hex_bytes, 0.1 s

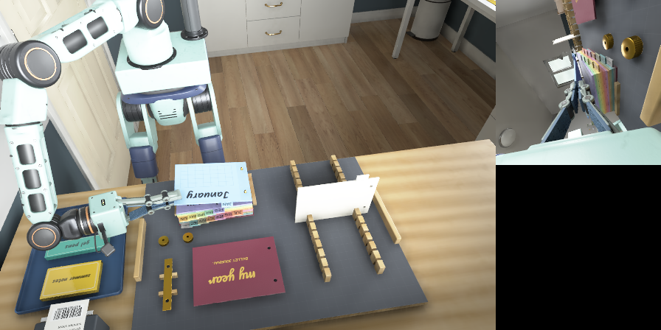R -212 646 518, 92 10 38, -11 99 -1, 3. Base. Camera 745, -3 72 69, 100 5 0

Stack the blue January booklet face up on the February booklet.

8038107FE800800800FFF800800800
